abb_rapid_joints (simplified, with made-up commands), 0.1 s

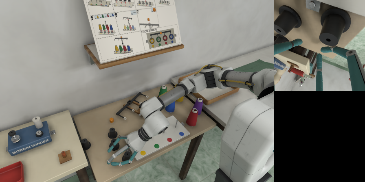R joints 66 11 -99 103 -140 44 121, 359 295 32, 18 67 -72, -97 25 0, 39, tips 0 -56 199, 10 5 199, -9 5 199. Torso joints 345. Camera -61 409 787, 68 -38 -63, -48 -88 2
MoveAbsJ [66.4,10.7,-98.7,103.3,-139.6,43.5,121.1], v10, fine, tool0;
g_MoveTo 39.1;
Set_thumb [0.0,-56.2,199.2];
Set_index [9.5,5.1,199.2];
Set_middle [-9.5,5.1,199.2];
Set_torso [345.3];

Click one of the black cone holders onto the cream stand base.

MoveAbsJ [67.2,11.3,-97.8,105.3,-138.8,45.0,121.3], v80, fine, tool0;
g_MoveTo 38.9;
Set_index [9.6,5.1,199.2];
Set_middle [-9.6,5.1,199.2];
